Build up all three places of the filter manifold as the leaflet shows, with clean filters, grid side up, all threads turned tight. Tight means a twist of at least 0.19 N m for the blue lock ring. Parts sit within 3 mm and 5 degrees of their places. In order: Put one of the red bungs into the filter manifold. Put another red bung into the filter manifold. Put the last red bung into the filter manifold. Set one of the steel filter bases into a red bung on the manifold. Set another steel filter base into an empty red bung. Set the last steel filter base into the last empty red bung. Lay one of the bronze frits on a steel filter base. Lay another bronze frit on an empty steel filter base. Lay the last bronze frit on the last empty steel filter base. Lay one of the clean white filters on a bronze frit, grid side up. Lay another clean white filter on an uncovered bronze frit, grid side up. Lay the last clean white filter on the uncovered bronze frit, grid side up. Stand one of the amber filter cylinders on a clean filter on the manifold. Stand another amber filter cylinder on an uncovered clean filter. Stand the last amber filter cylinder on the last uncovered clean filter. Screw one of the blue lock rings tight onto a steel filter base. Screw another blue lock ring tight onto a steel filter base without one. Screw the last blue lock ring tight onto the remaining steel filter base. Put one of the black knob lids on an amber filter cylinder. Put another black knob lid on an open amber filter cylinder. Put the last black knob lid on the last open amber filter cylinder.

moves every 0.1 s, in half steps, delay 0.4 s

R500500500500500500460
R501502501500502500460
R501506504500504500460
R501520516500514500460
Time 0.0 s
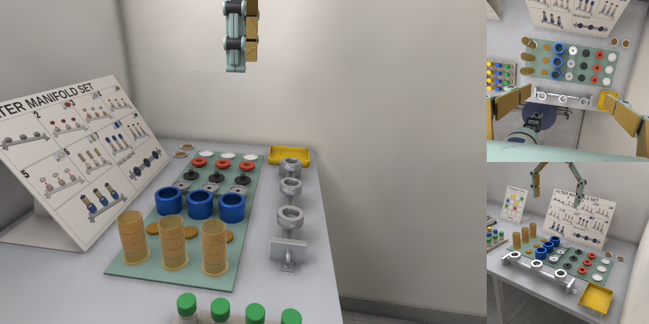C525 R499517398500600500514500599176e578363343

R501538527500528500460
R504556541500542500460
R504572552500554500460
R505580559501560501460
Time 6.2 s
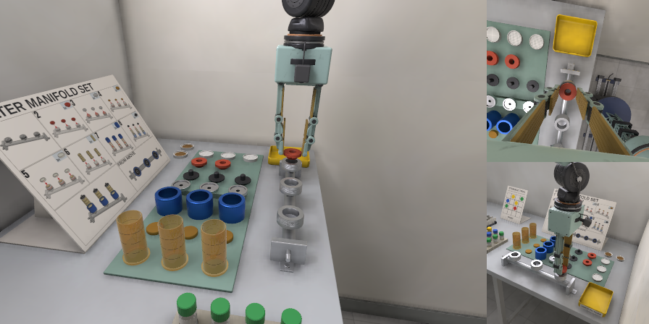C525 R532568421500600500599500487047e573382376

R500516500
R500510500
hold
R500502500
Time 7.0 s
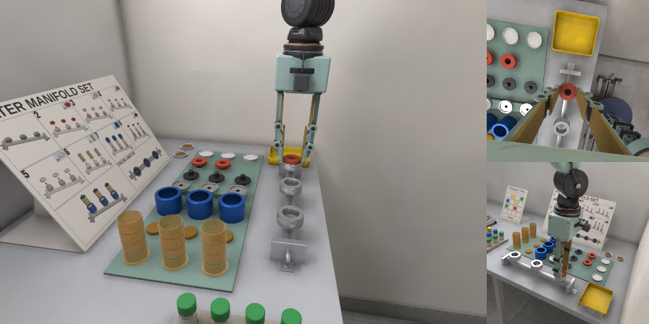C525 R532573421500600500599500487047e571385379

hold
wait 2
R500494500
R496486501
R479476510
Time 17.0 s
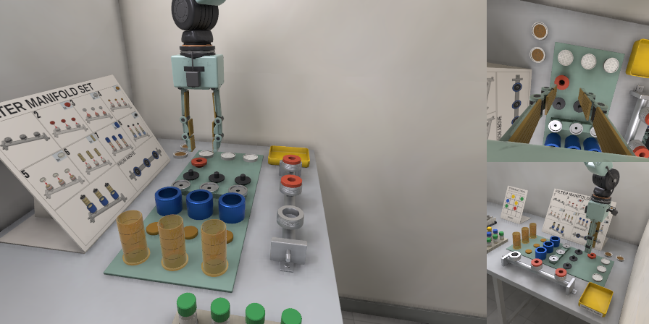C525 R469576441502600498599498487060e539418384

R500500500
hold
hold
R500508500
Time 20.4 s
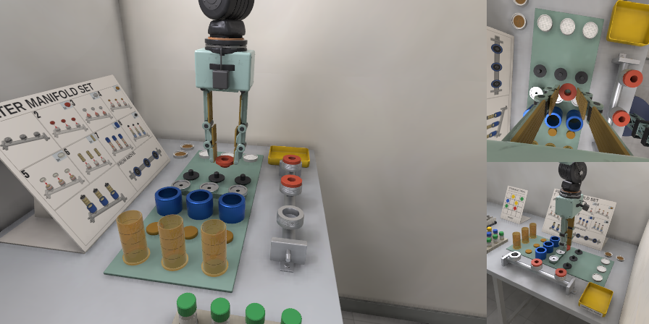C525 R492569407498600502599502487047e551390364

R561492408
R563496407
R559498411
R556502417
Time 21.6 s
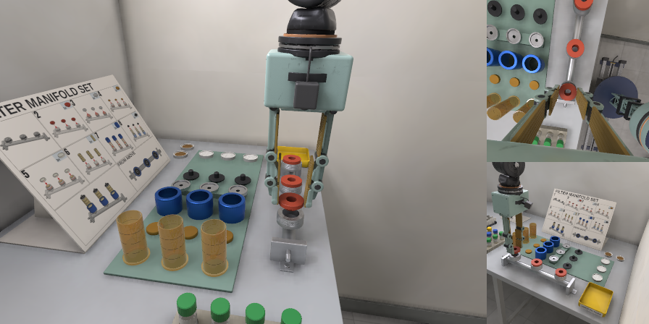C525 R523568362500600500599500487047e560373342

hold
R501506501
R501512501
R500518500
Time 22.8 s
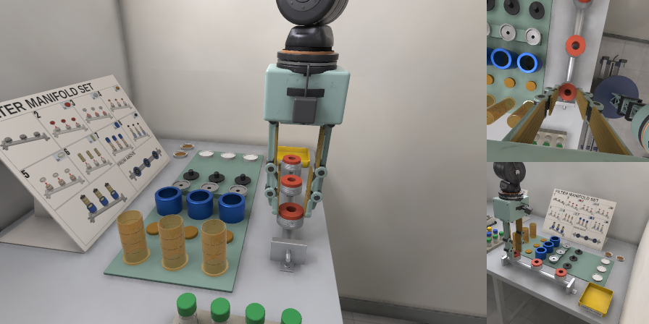C525 R523573362500600500599500487047e556376344

hold
hold
hold
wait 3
R500496500
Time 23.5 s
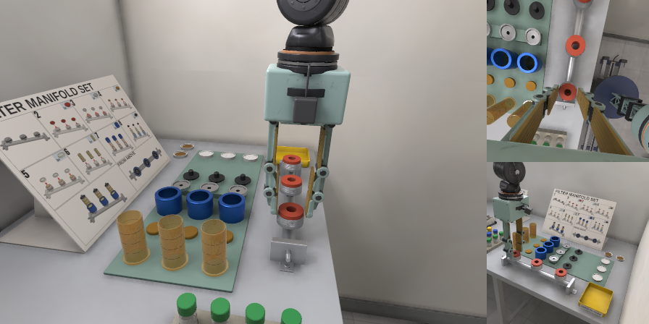C525 R523573362500600500599500487060e557376344

R497488503
R490476515
R479470532
R463476556
R449488576
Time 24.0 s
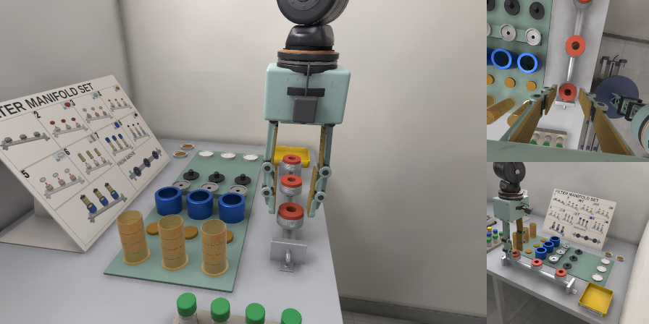C525 R523572362500600500599500487060e557376344

R443502587
R443508587
R443518587
R443526584
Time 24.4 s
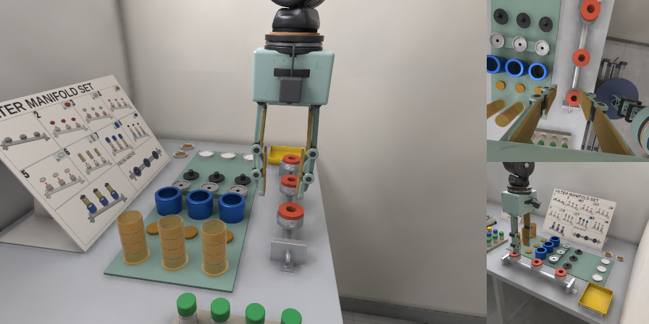C525 R515567373500600499599500487060e559376347

R451536573
R461542558
R476540538
R489532520
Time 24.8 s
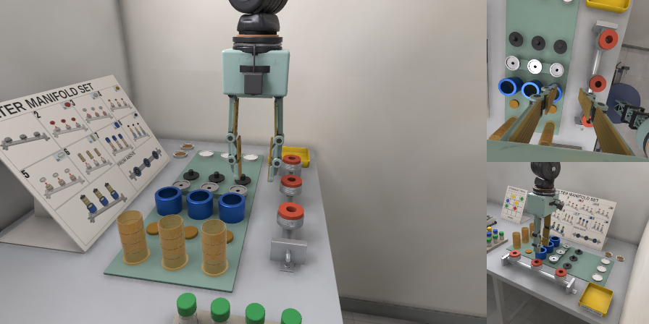C525 R503570391501600498599499487060e554385358

R497520506
R500510500
hold
hold
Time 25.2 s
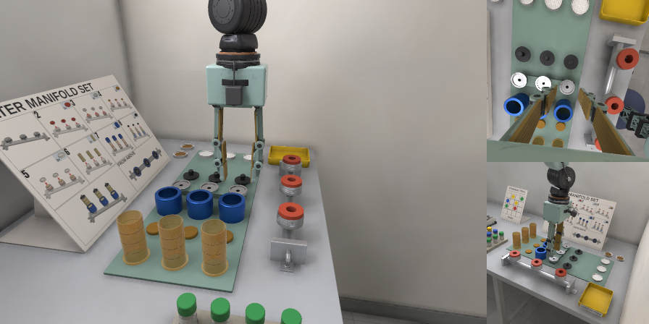C525 R497577400501600498599499487060e549392364

hold
hold
R500508500
R500516500
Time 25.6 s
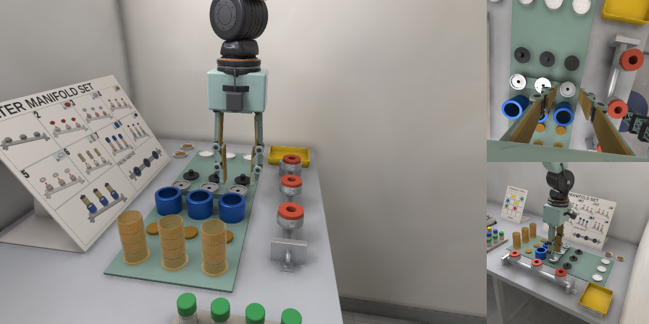C525 R497579400500600500599500487060e547394365

R499526501
R500528500
R500524500
R500512500
R500504500
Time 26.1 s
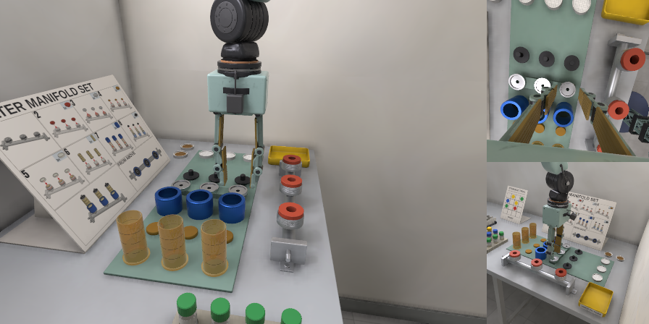C525 R497581400500600500599500487060e546396366

hold
hold
hold
R500500500500500500483
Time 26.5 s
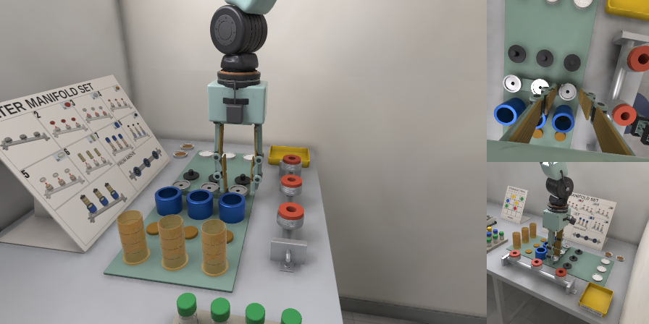C525 R497585400500600500599500487060e544398367

hold
hold
hold
hold
hold
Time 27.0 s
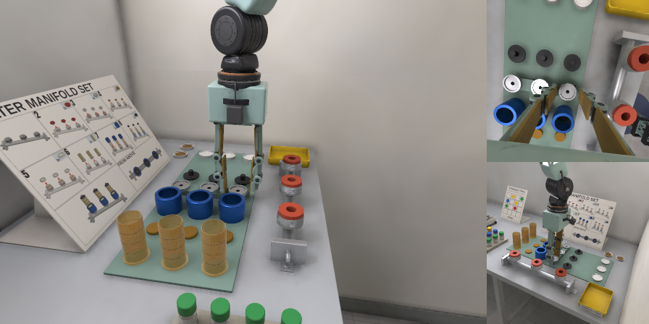C525 R497585400500600500599500487057e544398367

R500498500500500500494
R500492500
R501476501
R503456503
R518440510
R542432523
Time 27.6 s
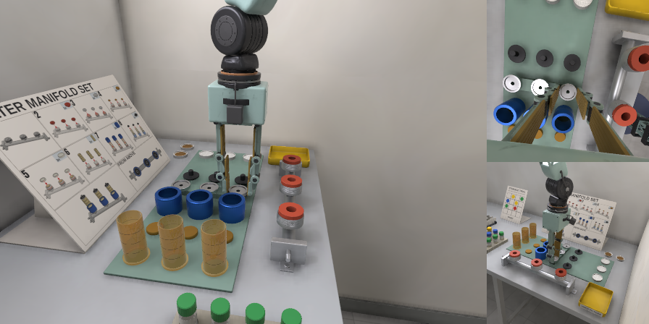C525 R497585400500600500599500487047e545398367

R563436536
R576448543
R583462547
R585470549
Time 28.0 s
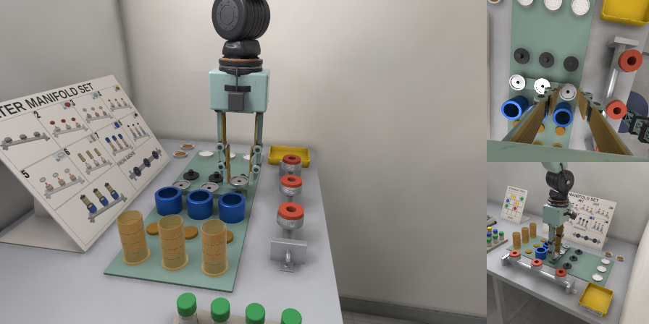C525 R500575402500600500599500487047e553389365

R583482547
R576492543
R561502536
R539508523
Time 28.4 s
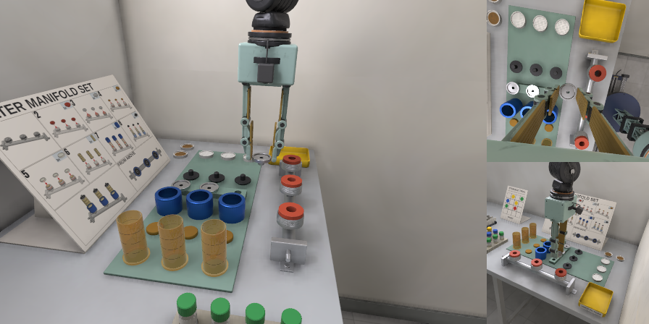C525 R516565411498600500599501487047e567381369

R521510513
R508510506
hold
hold
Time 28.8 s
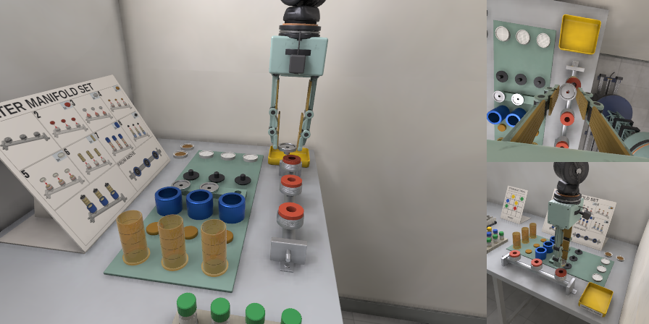C525 R531563420498600499599501487047e575379374

hold
hold
R500508500
R501516499
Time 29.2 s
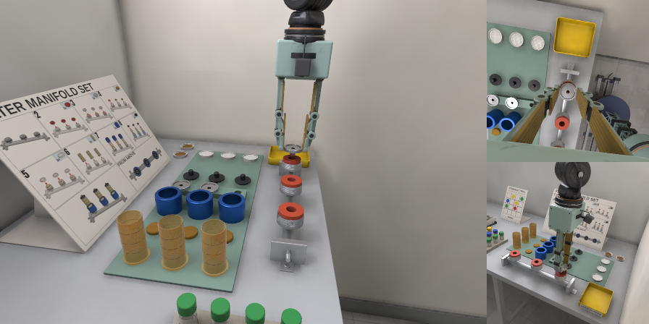C525 R532565421500600500599500487047e574380375

R500522500
R500522500
R500518500
R500512500
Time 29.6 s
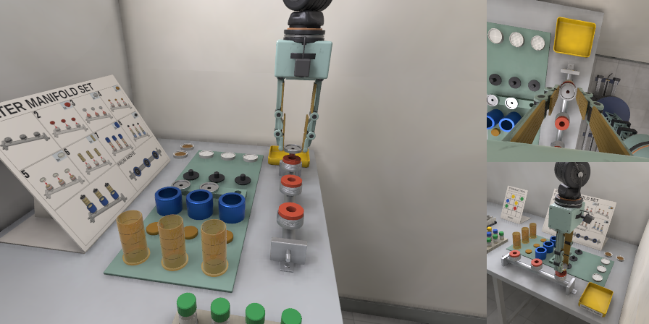C525 R532566421500600500599500487047e574381376

hold
R500502500
hold
hold
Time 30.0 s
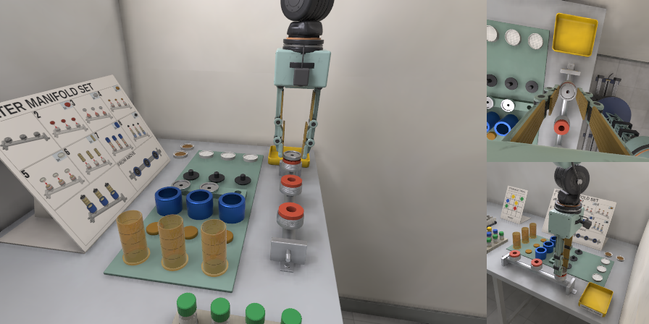C525 R532570421500600500599500487047e572384378

R500500500500500500513
hold
hold
hold
hold
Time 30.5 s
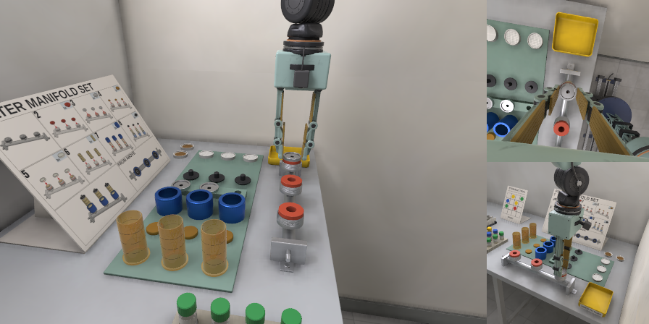C525 R532571421500600500599500487047e572384378

R500496500
R496488499
R483478494
R465472487
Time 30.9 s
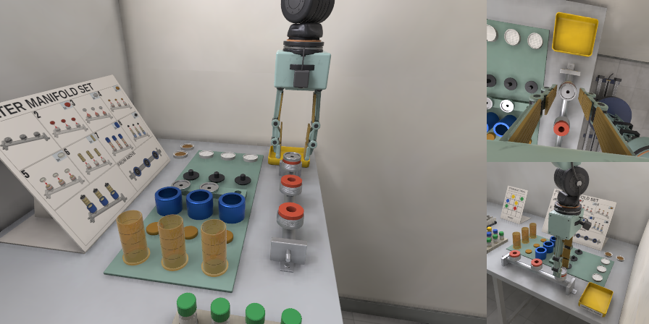C525 R532571421500600500599500487060e572384378

R436478478
R412488474
R403500470
R403504470
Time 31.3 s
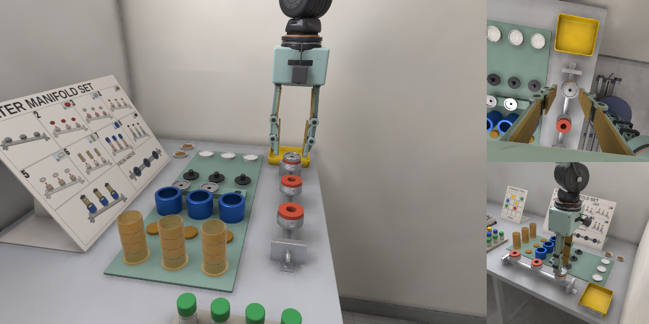C525 R529567419500600500599500487060e572382375

R401512468
R401518468
R403522470
R408528470
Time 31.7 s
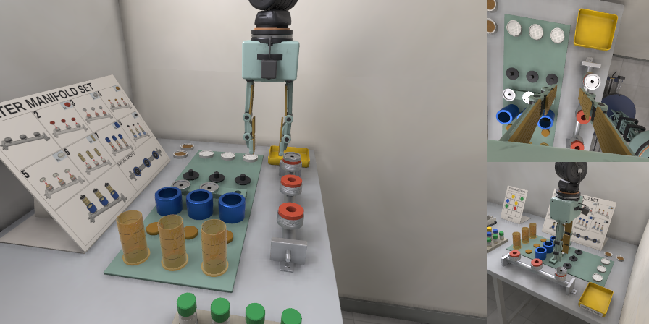C525 R509565413501600500599499487060e561385368

R420538475
R435542480
R459538487
R479530493
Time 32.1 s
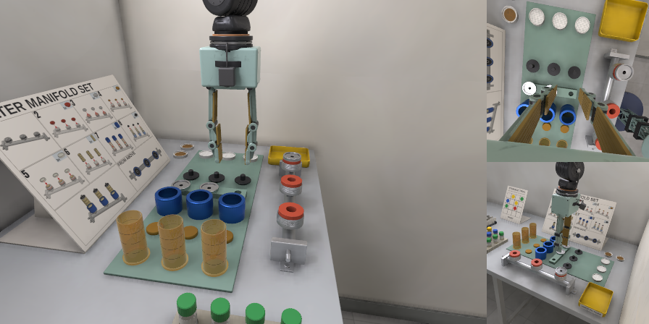C525 R489570406502600500599498487060e548393364

R494520500
R499510501
hold
hold
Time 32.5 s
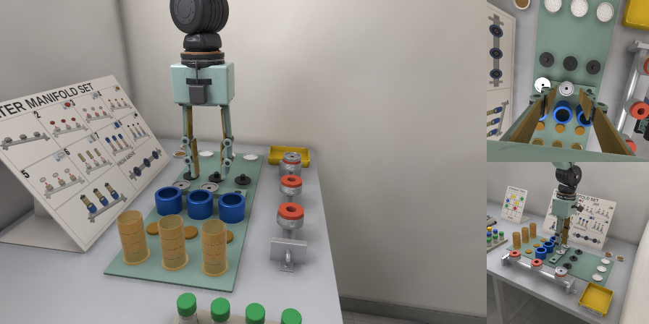C525 R479578403501600500599499487060e539401364

R500508500
R500516500
R499526501
R500528500
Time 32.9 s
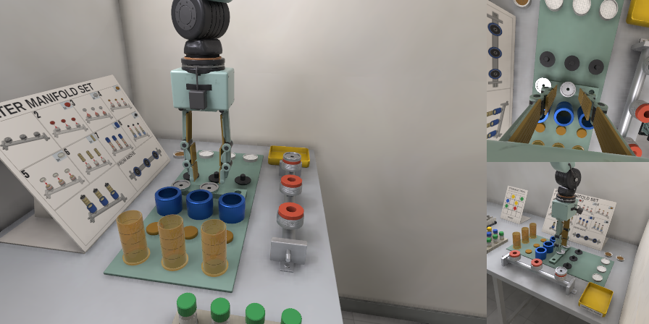C525 R478579403500600500599500487060e539401364

R500524500
R500514500
hold
hold
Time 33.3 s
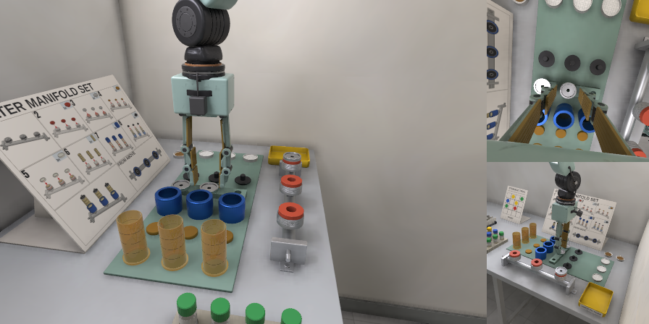C525 R478584403500600500599500487060e537404366

hold
R500500500500500500482
hold
hold
hold
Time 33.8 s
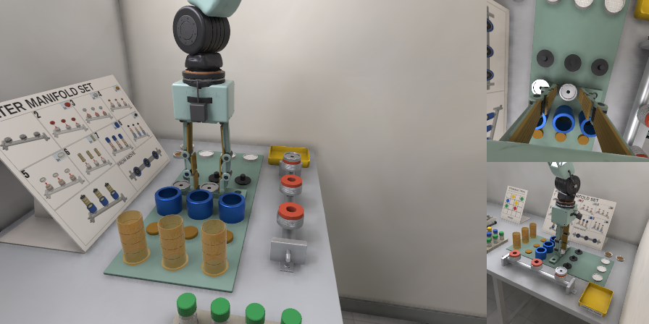C525 R478585403500600500599500487060e537405366

hold
hold
R500498500500500500494
R500492500
R501480499
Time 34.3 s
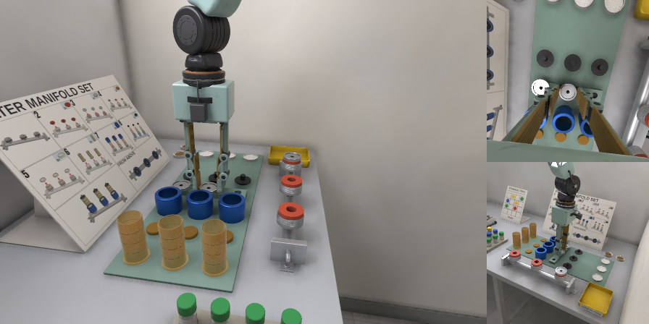C525 R478585403500600500599500487047e537405366

R507462499
R527450493
R554446486
R572448482
R585452478
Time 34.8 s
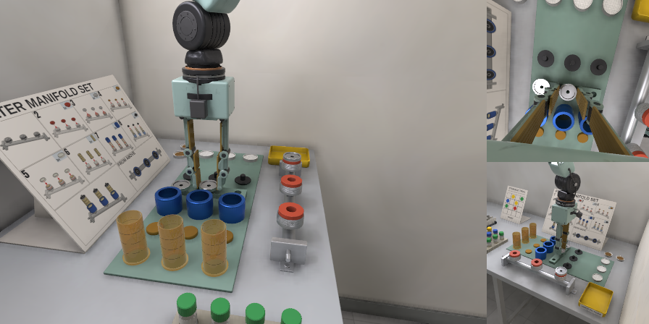C525 R479581403500600500599500487047e539402365

R589460477
R592464477
R593468478
R595474477
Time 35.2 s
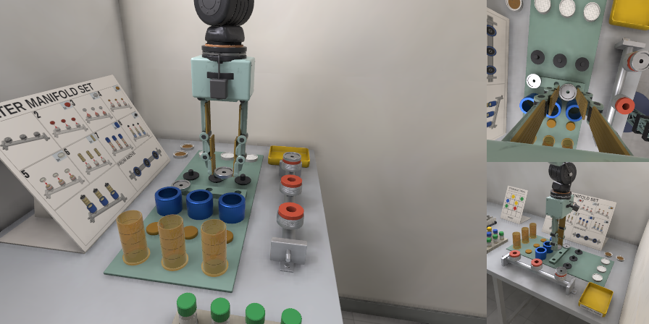C525 R493570399498600501599502487047e550389361

R591482478
R581492479
R562502483
R538512490
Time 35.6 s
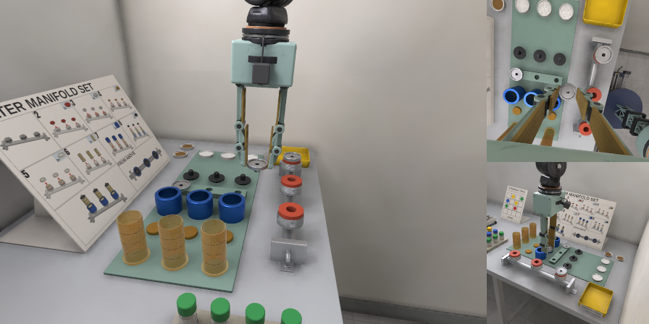C525 R513564395498600501599502487047e563378358

R518516496
R507512499
hold
hold
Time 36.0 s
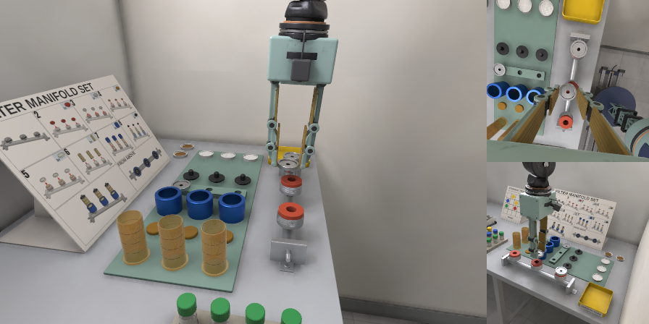C525 R527563391499600500599501487047e570374358

hold
R500508500
R500516500
R500522500
R500522500
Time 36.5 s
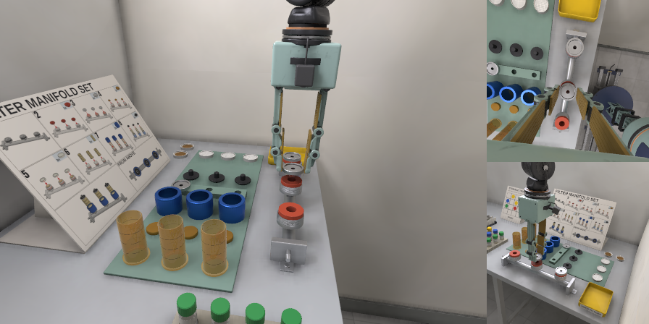C525 R528565391500600500599500487047e569375358

R500518500
R500512500
R500504500
hold
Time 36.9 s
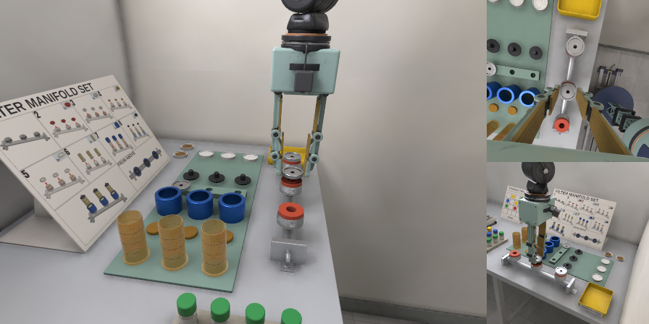C525 R528568391500600500599500487047e566377361

R500500500
hold
R500500500500500500513
hold
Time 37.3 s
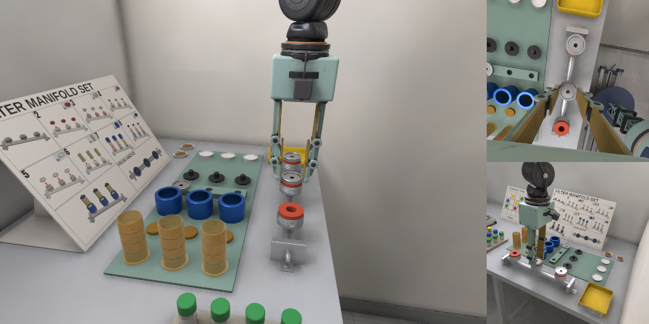C525 R528571391500600500599500487047e565378361

hold
hold
hold
R500496500
R497488500
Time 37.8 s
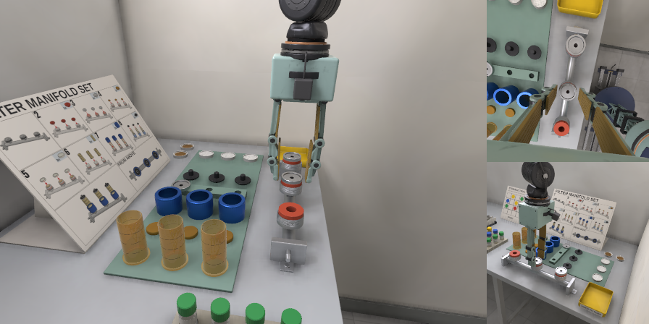C525 R528571391500600500599500487060e565378361

R483476503
R465468507
R438474514
R414486521
R399500523
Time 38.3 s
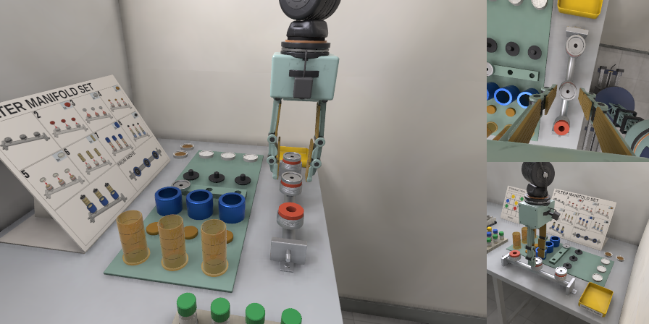C525 R527569391500600500599500487060e566377360

R399506523
R399510523
R398516522
R398520522
